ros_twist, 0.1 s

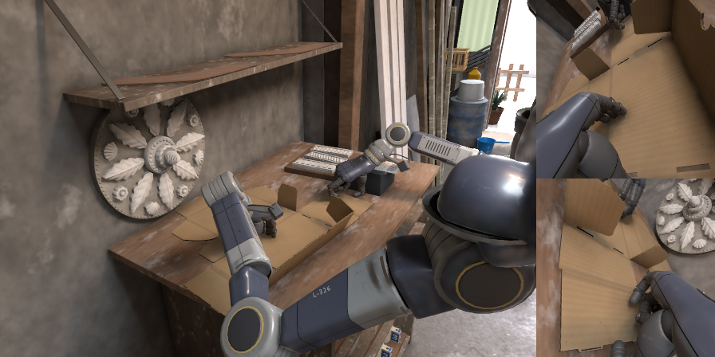R 538 -240 8, 26 5 -96, 50 85 18, 33, tips 16 13 108, 16 78 107, 6 43 74, -10 40 66, -21 39 59. L 559 90 13, 3 -3 -100, -29 96 -3, 96, tips 15 16 121, 22 -102 125, 4 -107 124, -13 -107 122, -28 -104 102. Base. Camera -6 631 559, 63 -65 -42, -73 -68 -6

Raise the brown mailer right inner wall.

right_twist: {linear: {x: -0.004, y: 0.036, z: 0.080}, angular: {x: 0.41, y: -0.15, z: -0.01}}
right_gripper: {position: 0.031}
right_thumb: {thumb_x: 0.000, thumb_y: 0.000, thumb_z: 0.000}
right_index: {index_x: 0.000, index_y: 0.000, index_z: 0.000}
right_middle: {middle_x: 0.000, middle_y: 0.000, middle_z: 0.000}
right_ring: {ring_x: 0.000, ring_y: 0.000, ring_z: 0.000}
right_little: {little_x: 0.000, little_y: 0.000, little_z: 0.000}
left_twist: {linear: {x: 0.000, y: 0.000, z: 0.000}, angular: {x: 0.00, y: 0.00, z: 0.00}}
left_gripper: {position: 0.089}
left_thumb: {thumb_x: 0.000, thumb_y: 0.000, thumb_z: 0.000}
left_index: {index_x: -0.001, index_y: 0.014, index_z: 0.007}
left_middle: {middle_x: 0.000, middle_y: 0.000, middle_z: 0.000}
left_ring: {ring_x: 0.000, ring_y: 0.000, ring_z: 0.000}
left_little: {little_x: 0.000, little_y: 0.000, little_z: 0.000}
cmd_vel: {linear: {x: 0.000, y: 0.000}, angular: {z: 0.00}}
